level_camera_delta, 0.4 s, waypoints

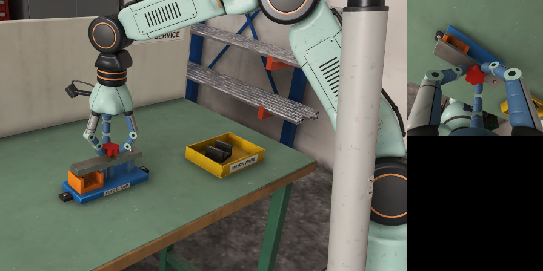R -158 442 860, 0 100 -1, 67 0 75, 33, tips 0 -25 146, 23 7 146, -16 18 145. Base. Camera 536, 4 42 91, 99 -11 0

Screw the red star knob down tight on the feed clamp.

R499499501500501500518t500491501i506508501m487501501
